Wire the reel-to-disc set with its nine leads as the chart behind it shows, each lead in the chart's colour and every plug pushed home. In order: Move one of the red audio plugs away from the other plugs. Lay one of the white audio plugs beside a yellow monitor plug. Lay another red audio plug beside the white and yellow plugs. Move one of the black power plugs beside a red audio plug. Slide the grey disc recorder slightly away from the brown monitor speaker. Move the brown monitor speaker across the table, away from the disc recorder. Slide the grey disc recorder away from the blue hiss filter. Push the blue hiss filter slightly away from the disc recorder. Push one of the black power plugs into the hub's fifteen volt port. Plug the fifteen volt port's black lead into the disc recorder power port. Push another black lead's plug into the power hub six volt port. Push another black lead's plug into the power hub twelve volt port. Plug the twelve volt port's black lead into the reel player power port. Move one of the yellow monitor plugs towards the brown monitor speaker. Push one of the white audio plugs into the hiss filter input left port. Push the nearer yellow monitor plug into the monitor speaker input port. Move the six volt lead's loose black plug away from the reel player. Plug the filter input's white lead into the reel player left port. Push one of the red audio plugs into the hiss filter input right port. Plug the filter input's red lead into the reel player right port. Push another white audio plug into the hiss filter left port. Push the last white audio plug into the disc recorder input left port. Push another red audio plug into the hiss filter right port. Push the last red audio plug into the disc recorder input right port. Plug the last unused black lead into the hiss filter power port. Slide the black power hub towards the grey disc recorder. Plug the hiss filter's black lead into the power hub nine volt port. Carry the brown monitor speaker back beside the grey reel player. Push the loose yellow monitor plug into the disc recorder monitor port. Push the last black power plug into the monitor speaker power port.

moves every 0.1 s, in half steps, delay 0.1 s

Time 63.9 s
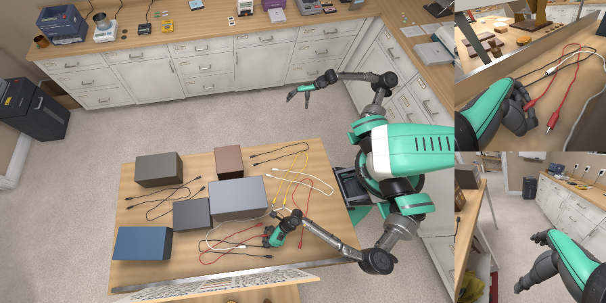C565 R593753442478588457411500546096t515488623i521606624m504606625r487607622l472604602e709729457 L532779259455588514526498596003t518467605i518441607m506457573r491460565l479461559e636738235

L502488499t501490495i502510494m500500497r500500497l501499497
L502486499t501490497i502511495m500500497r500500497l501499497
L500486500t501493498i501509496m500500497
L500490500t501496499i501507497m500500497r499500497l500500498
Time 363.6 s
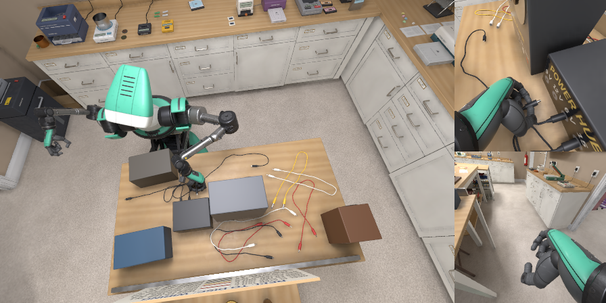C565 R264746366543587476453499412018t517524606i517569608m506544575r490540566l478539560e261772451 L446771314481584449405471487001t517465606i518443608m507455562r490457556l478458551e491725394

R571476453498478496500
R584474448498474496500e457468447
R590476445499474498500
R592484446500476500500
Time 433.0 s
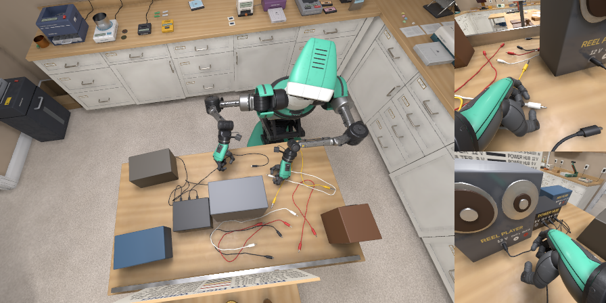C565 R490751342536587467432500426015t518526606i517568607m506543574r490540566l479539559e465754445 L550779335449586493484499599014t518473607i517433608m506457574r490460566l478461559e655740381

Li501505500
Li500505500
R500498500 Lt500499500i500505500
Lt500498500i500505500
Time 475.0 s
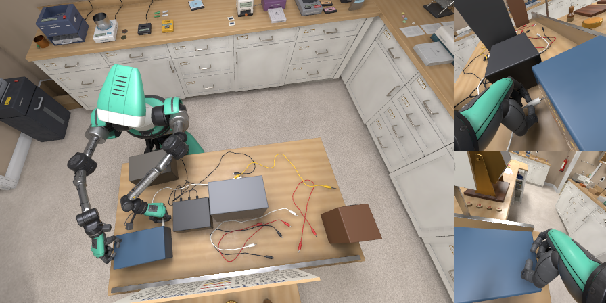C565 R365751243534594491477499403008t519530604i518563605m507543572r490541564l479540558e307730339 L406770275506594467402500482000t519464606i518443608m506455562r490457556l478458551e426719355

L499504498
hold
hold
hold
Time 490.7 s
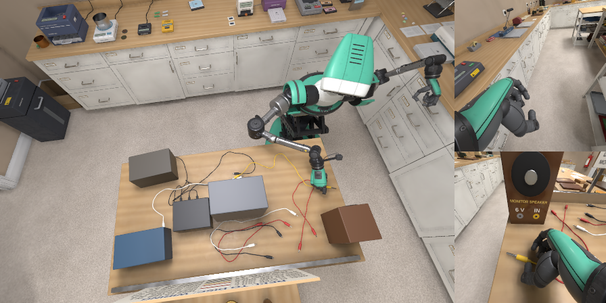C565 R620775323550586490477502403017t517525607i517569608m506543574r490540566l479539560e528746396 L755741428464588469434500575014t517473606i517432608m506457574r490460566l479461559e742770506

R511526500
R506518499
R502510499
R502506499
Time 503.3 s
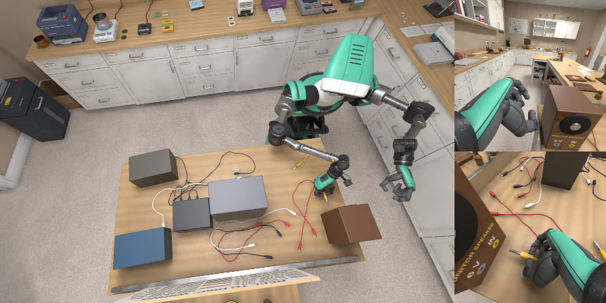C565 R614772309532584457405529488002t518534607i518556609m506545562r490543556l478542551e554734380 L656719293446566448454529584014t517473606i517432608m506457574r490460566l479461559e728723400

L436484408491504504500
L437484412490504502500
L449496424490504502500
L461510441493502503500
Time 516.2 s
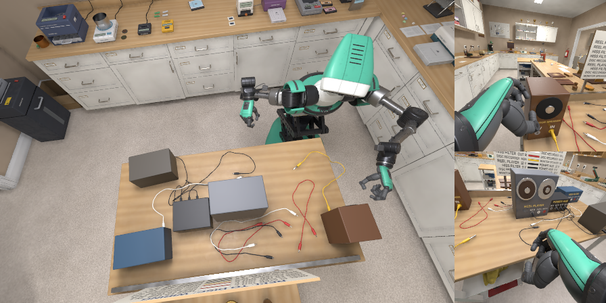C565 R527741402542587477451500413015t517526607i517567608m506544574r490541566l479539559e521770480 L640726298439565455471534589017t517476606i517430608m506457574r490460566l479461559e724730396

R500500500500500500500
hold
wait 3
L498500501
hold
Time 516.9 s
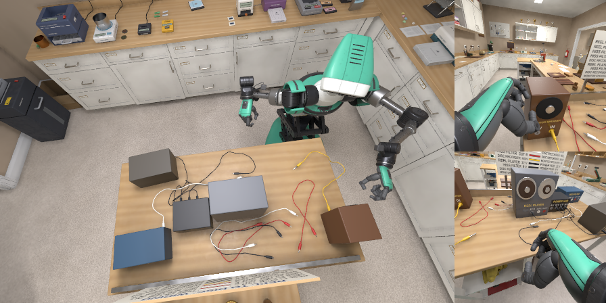C565 R526741403543588477452501412015t517526607i517567608m506544574r490541566l479539559e521771480 L640726298439565455471534589017t517476606i517430608m506457574r490460566l479461559e724730396

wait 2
R500498500 B500499500
B498496500
L500500500 B496491500
B494485500
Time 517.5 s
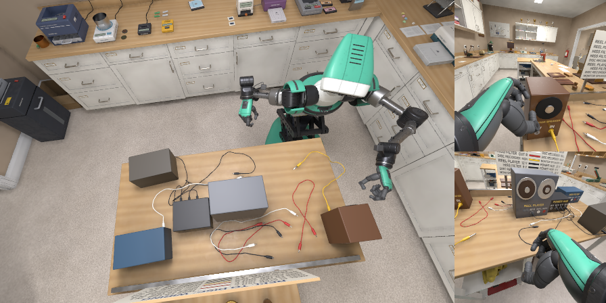C565 R526741403542588477452501412015t517526607i517567608m506544574r490541566l479539559e520770480 L640727298439565455471534589017t517476606i517430608m506457574r490460566l479461559e724730396

B492480500
B490476500
B488472500
B486467500
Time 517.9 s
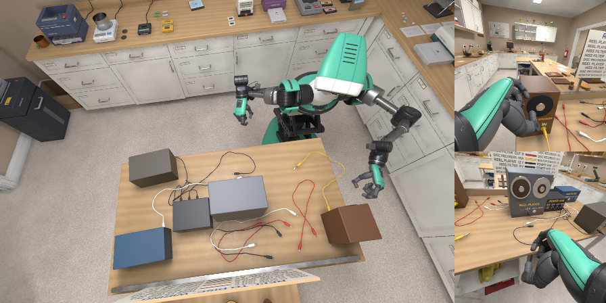C565 R516741405543588477452501412015t517526607i517567608m506544574r490541566l479539559e509770483 L630727301439565455471534589017t517476606i517430608m506457574r490460566l479461559e712730399

B485463500
B484459500
B482456500
B481453500
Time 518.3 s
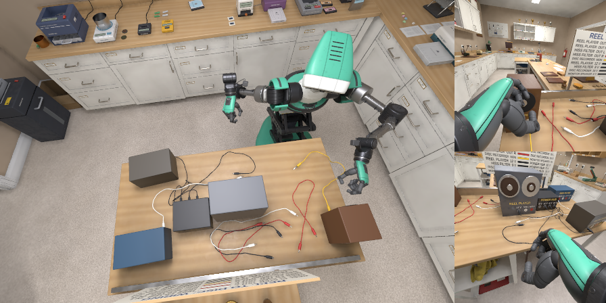C565 R502741409542588477452500412015t517526607i517567608m506544574r490541566l479539559e496770487 L616727305439565455471534589017t517476606i517430608m506457574r490460566l479461559e700730403

B480451500
B479450500
B478449500
B478447500
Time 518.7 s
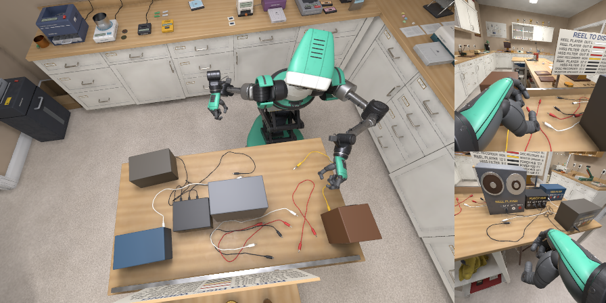C565 R481741415543588477452501412015t517526607i517567608m506544574r490541566l479539559e475770493 L595727311439565455471534589017t517476606i517430608m506457574r490460566l479461559e679730409

B478446500
B479447500
B479448500
B479449500
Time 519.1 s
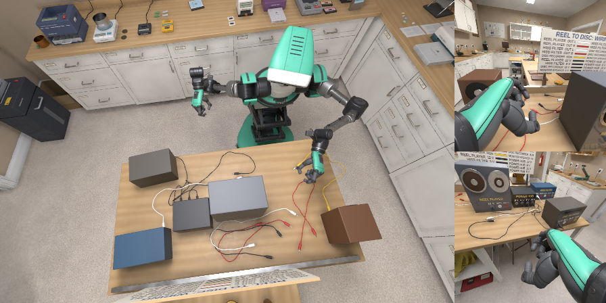C565 R458741422543588477452501412015t517526607i517567608m506544574r490541566l479539559e452770499 L571727318439565455471534589017t517476606i517430608m506457574r490460566l479461559e656730415

B479451500
B481453500
B482456500
B483459500
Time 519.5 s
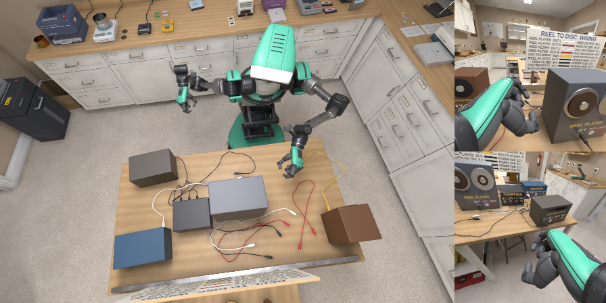C565 R436741428543588477452501412015t517526607i517567608m506544574r490541566l479539559e431770505 L550726324439565455471534589017t517476606i517430608m506457574r490460566l479461559e634730421

B484462500
B486466501
B488470500
B490475500
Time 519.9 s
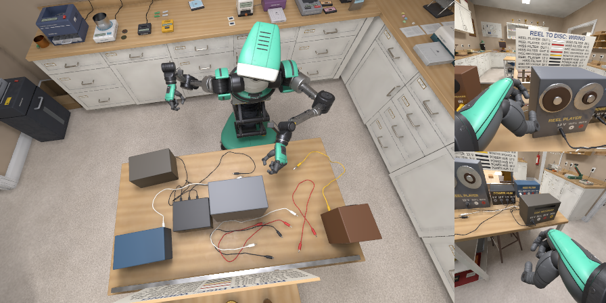C565 R418741433543587477452501412015t517526607i517567608m506544574r490541566l479539559e411770511 L532727329439565455471534589017t517476606i517430608m506457574r490460566l479461559e615730427

B491479500
B493484500
B496489500
B498495500
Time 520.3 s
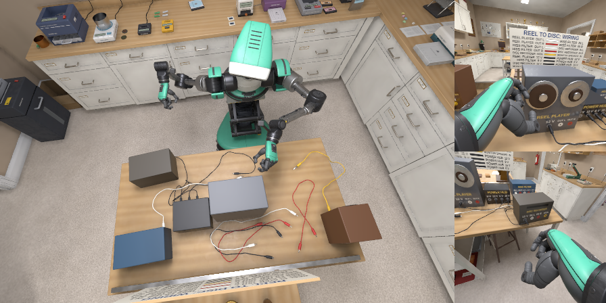C565 R410741436543588477452501412015t517526607i517567608m506544574r490541566l479539559e405770513 L524727331439565455471534589017t517476606i517430608m506457574r490460566l479461559e608730429

hold
hold
hold
hold
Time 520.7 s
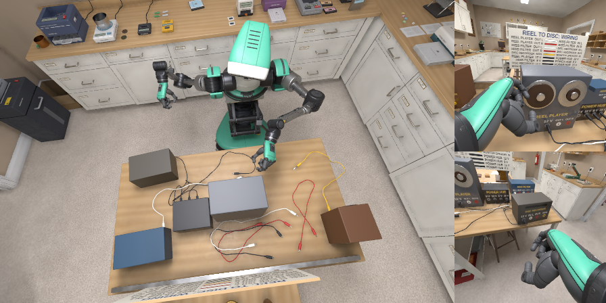C565 R409741436543588477452501412015t517526607i517567608m506544574r490541566l479539559e403770513 L523727332439565455470534589017t517476606i517430608m506457574r490460566l479461559e607730429

hold
hold
L501502502
L497510503504502498500
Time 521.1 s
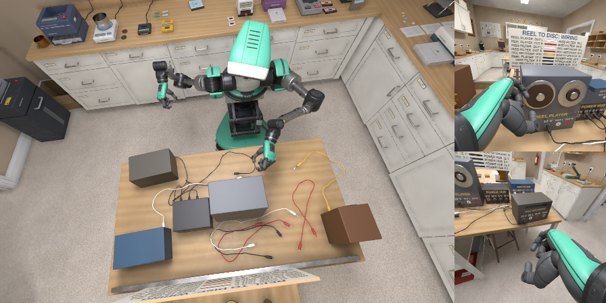C565 R409741436543588477452501412015t517526607i517567608m506544574r490541566l479539559e403770513 L523727332439565455471534589017t517476606i517430608m506457574r490460566l479461559e607730429

L492524506509502496500
L482546510516504493500
L478566514521506489500
L475576518525510487500
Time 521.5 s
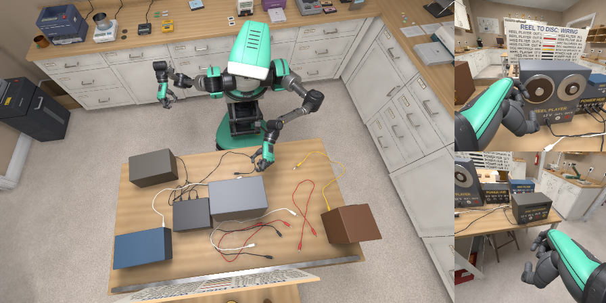C565 R409741436543588477452501412015t517526607i517567608m506544574r490541566l479539559e403770513 L521732333440569460473529592017t517476606i517430608m506457574r490460566l479461559e606731429

L473580518527510486500e481504491
L473580518526512484500
L473580518525512482500
L470578517524514485500
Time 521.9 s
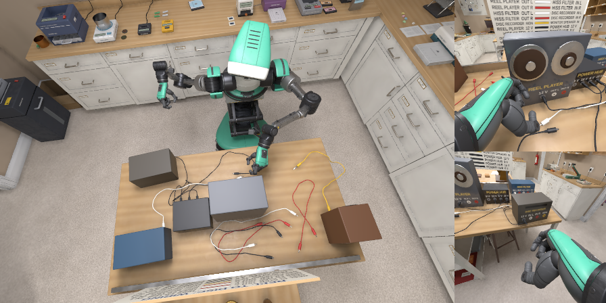C565 R409741436543588477452501412015t517526607i517567608m506544574r490541566l479539559e403770513 L516749337445581478482514597017t517476606i517430608m506457574r490460566l479461559e602732426

L465574515522514486500
L463566510515514489500
L464556507510512493500
L475540502505508498500
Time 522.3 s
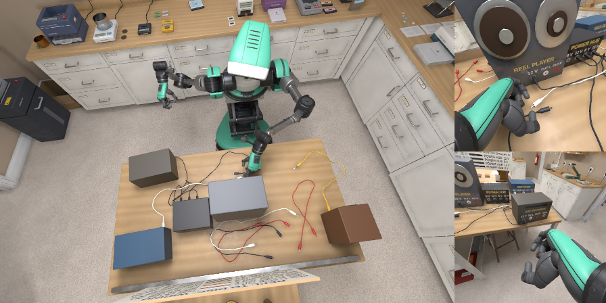C565 R409741436543588477452501412015t517526607i517567608m506544574r490541566l479539559e403770513 L509765341452588496492500600017t517476606i517430608m506457574r490460566l479461559e594737423

L487524501502504499500e493506499
L496510500498502501500
L500502500
hold
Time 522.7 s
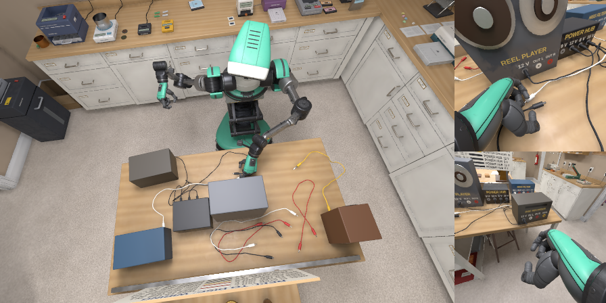C565 R409741436543588477452501412015t517526607i517567608m506544574r490541566l479539559e403770513 L505771341453588500496498600017t517476606i517430608m506457574r490460566l479461559e592739422

hold
L493502505
L489508509
L484514514
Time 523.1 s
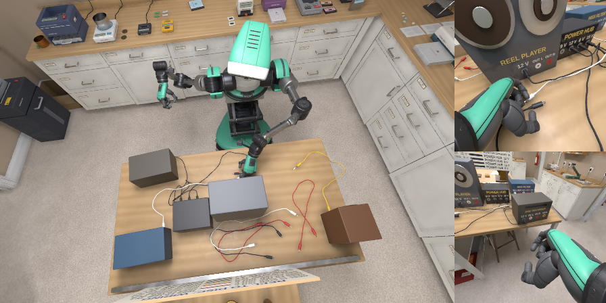C565 R409741436543588477452501412015t517526607i517567608m506544574r490541566l479539559e403770513 L504772342453588500497498600017t517476606i517430608m506457574r490460566l479461559e592739422

L484516514
L489516509
L495512502
L499512494
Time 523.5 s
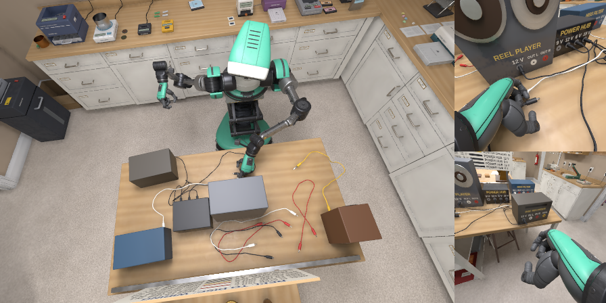C565 R409741436543588477452501412015t517526607i517567608m506544574r490541566l479539559e403770513 L502775344453588500496498600017t517476606i517430608m506457574r490460566l479461559e591740422

L502512490
L500512491
L500510491
L500514496
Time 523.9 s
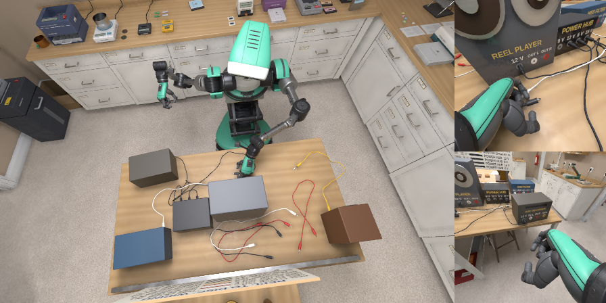C565 R409741436543588477452500412015t517526607i517567608m506544574r490541566l479539559e403770513 L502777342453588500497499600017t517476606i517431607m506457574r490460566l479461559e590742422

L499520498
L500520500i499499501
hold
Li499498502
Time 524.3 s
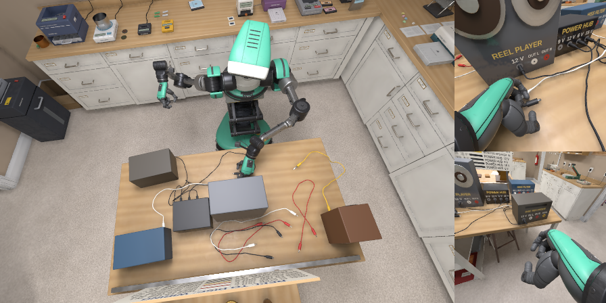C565 R409741436543588477452500412015t517526607i517567608m506544574r490541566l479539559e403770513 L502778342453588498497501600016t517476606i518432606m506457574r490460566l479461559e590742422

hold
Lt500497500i499500502
L500514500t501495500i500503501
L500510500
L498508501t500497500i500504501
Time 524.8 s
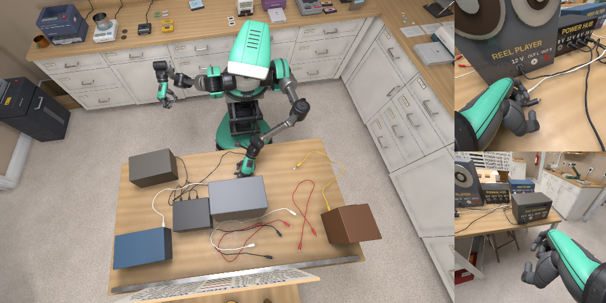C565 R409741436543588477452500412015t517526607i517567608m506544574r490541566l479539559e403770513 L502778342453588498497501600013t517473606i518433607m506457574r490460566l479461559e590742422

Lt500498500i500504501
Lt500498500i500504501
Lt500498500i500504501
Lt500497500i500504501
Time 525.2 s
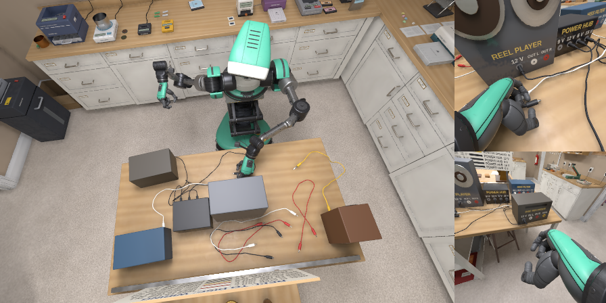C565 R409741436543588477452500412015t517526607i517567608m506544574r490541566l479539559e403770513 L502777342453588498497500600007t518469607i518438607m506457574r490460566l479461559e590742422

Lt500497500i500504501
L502506499t500497500i500504500
L503500501t500497500i500505500
L505488502t500497500i500504501
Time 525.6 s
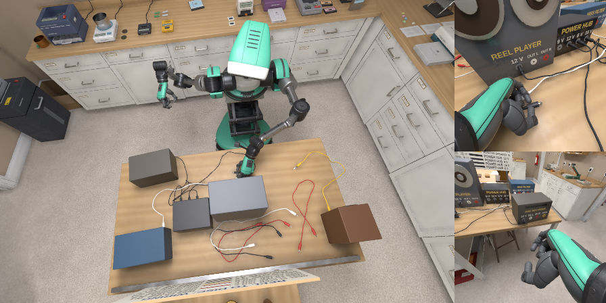C565 R409741436543588477452500412015t517526607i517567608m506544574r490541566l479539559e403770513 L502777342453588499497499600001t517466607i519444607m506457574r490460566l479461559e590742422

L510476502502494499500t500498498i500503499e505480502
L524468509500484500500t501496497i501504497m500500499r500500499l500500499e518474505
L540468515500476500500t501496498i501504497m500500498r500500498l500500498e533474512
L553470521500470500500t500500501i500501501m500500501r500500501l500500501e541476515
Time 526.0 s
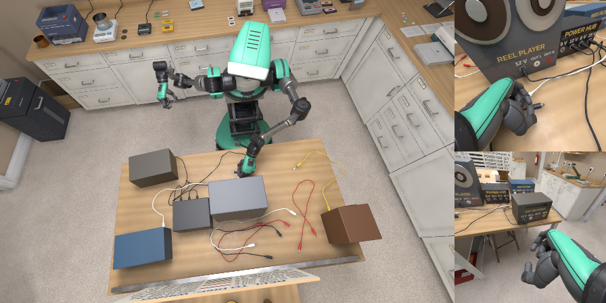C565 R409741436543588477452501412015t517526607i517567608m506544574r490541566l479539559e403770513 L504773342453588497491499600000t518463605i519447607m507457574r490460566l479461559e592739422

L560472522502466499500t500498502i500501502e540476515
L562472523502462499500t499497501e541476519
L561474525502462499500t500496500e537476519
L559480531502462499500t500497498i500504498l501500499
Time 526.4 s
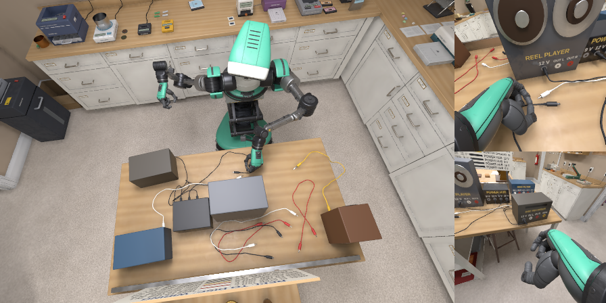C565 R409741436543588477452501412015t517526607i517567608m506544574r490541566l479539559e403770513 L516767346455588486468498595000t518461607i519448608m507457574r490460566l478461560e600734426

L556490534502462499500i500503498m500500497r500500497l501500498
L556500539501462497500t500498499l501500497
L556506543501464497500m500500497r500500497
L555508546502462499500m500500497r500500497l500500498
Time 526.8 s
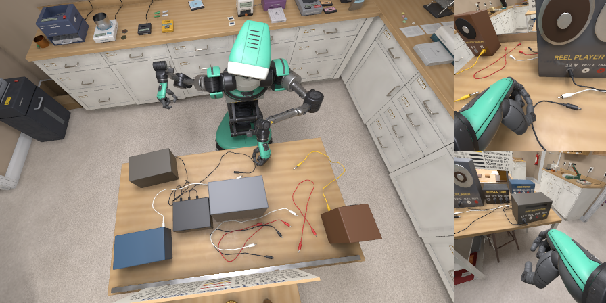C565 R409741436543588477452501412015t517526607i517567608m506544574r490541566l479539559e403770513 L528765353460588474443498582000t517460606i519449608m507457572r490460564l479461558e607731429

L553508547502462499500l500500498e522490515
L553508547501462497500m500499498r500499498l500499498e519490514
L552508545501462497500e516496511
L552510543502462499500e516498511
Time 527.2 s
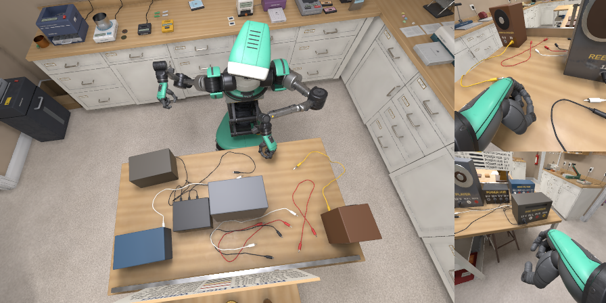C565 R409741436543588477452501412015t517526607i517567608m506544574r490541566l479539559e403770513 L541766364470588463421498561000t517460606i519449608m507456569r490459561l479460555e613730433

L552514543502462499500m500500499e513498510
L550520539502462499500t501498499
L546526535502462499500
L543532529502464499500t500499499
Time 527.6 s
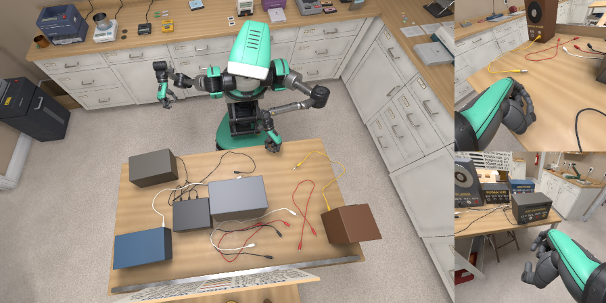C565 R409741436543588477452501412015t517526607i517567608m506544574r490541566l479539559e403770513 L551769371479588457409498541000t517460606i519449608m507456568r490459561l479460555e616730435

L539532524502468499500i501502499
L529526511502476499500
L519520498502484499500
L507516486
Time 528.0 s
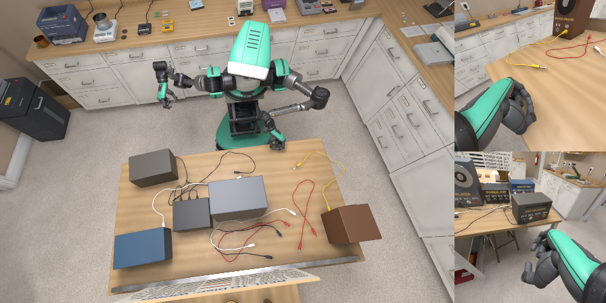C565 R409741436543588477452501412015t517526607i517567608m506544574r490541566l479539559e403770513 L559775376489588454402498520000t517461606i520449608m507456568r490459561l479460555e617733435

L502514479
L499510478
L500510480
L500508485
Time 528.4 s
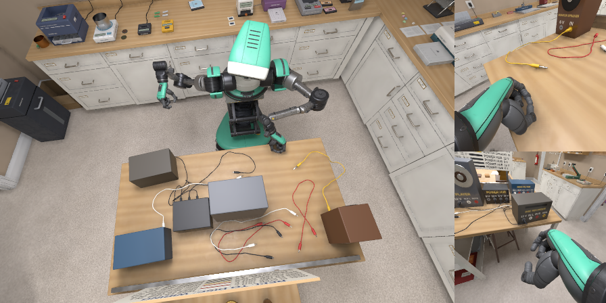C565 R409741436543588477452501412015t517526607i517567608m506544574r490541566l479539559e403770513 L560778372491588454401498517000t517461606i520449608m507456568r490459561l479460555e616735434

L500506489e494498496
Le497494499
hold
hold
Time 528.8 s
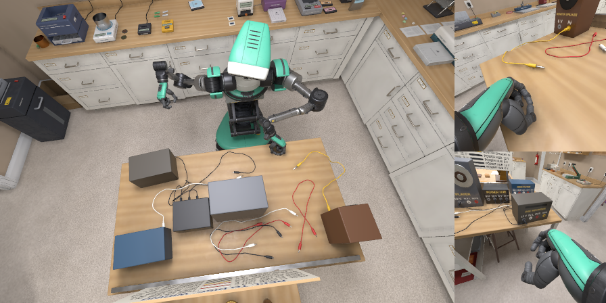C565 R409741436543588477452501412015t517526607i517567608m506544574r490541566l479539559e403770513 L560779369491588454401498517000t517461606i520449608m507456568r490459561l479460555e615735433

hold
L500492500
L499484498t500502500i499497500m500500502r500500501l500501501
L494474496500506500500t500509500i499489500m499500504r500500502l500501503
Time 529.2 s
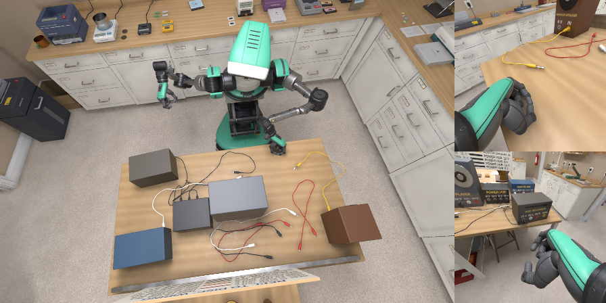C565 R409741436543588477452501412015t517526607i517567608m506544574r490541566l479539559e403770513 L560778369490588454401498517000t517461606i520449608m507456568r490459561l479460555e615734433

L486472493500512500500t500513501i498484500m499500506l500501504
L474478485500522500500i498487500r500500502
L463488479500530500500t500506500r500500502
L459492476498534501500l500500501
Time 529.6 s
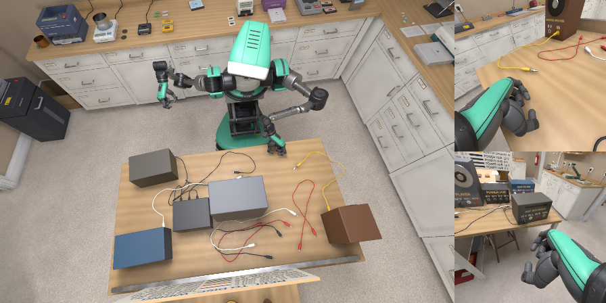C565 R409741436543588477452501412015t517526607i517567608m506544574r490541566l479539559e403770513 L556774367485589456404498528013t517473607i518433608m506456574r490459564l479461559e614733433

L457494477498536501500r500500502e497494499
L456494475498536501500e495494498
L456494475500536500500r500501501e494500496
L456494475500536500500e497502497
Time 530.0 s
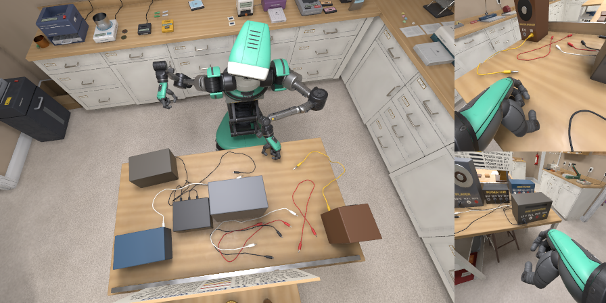C565 R409741436543588477452501412015t517526607i517567608m506544574r490541566l479539559e403770513 L546772362475588461414498551015t517474606i517432608m506456574r490459566l478461560e613732433

L457496477498536501500e497502497
L456494475499536503500e497502497
L456494475501536502500e494502496
L456494475500538500500
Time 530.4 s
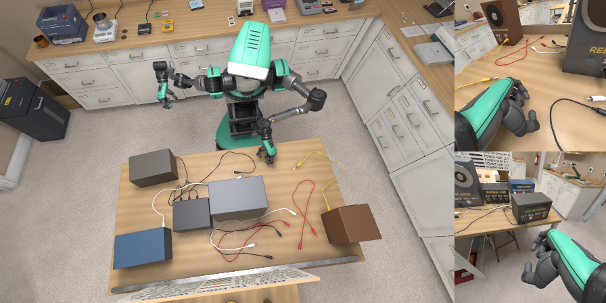C565 R409741436543588477452501412015t517526607i517567608m506544574r490541566l479539559e403770513 L537772357465588469430498572015t517474606i517432608m506456574r490460566l478461560e612732432

L456494475498538501500
L458496475499536503500
L456494475499536503500
L456494475498536501500
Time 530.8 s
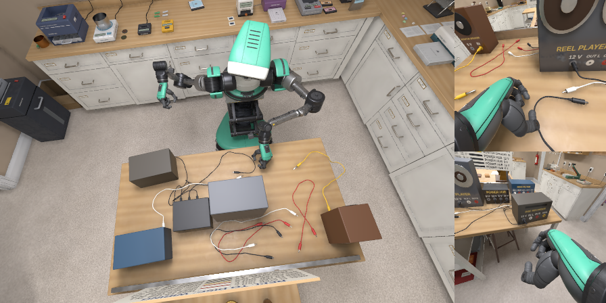C565 R409741436543588477452501412015t517526607i517567608m506544574r490541566l479539559e403770513 L528771352458588479452498588015t517474606i517432608m506456574r490460566l478461560e609733430

L456494475500536500500
L456494475501536502500e475504487
L456494474499536503500e472504486
L456494474498536501500
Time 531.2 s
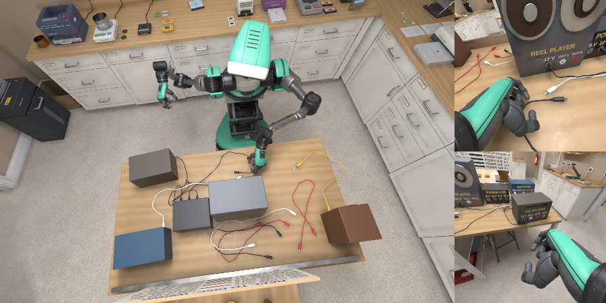C565 R409741436543588477452500412015t517526607i517567608m506544574r490541566l479539559e403770513 L517769346454588492480498598015t517474606i517432608m506456574r490460566l478461560e603735426

L456496475498534501500
L458500479501530502500
L462508484501526502500
L472512491498516501500
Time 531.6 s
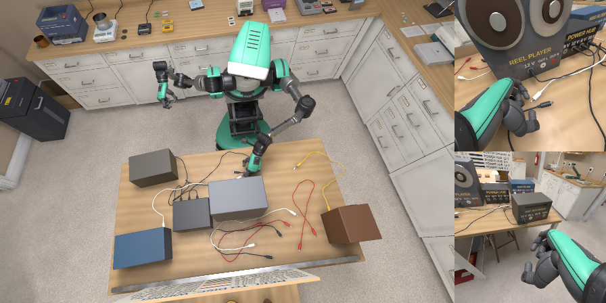C565 R409741436543588477452501412015t517526607i517567608m506544574r490541566l479539559e403770513 L509769343453588502500498600015t517474606i517432608m506456574r490460566l478461560e597737424

L482514495498508501500
L493510499
hold
hold
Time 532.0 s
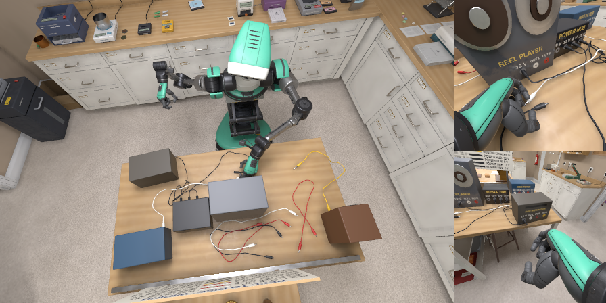C565 R409741436543588477452501412015t517526607i517567608m506544574r490541566l479539559e403770513 L506772342453588504506498600015t517474606i517432608m506456574r490460566l478461560e593739422

L500498500
hold
L496502500500504496500
L492504501500508489500
L487508501497514484500
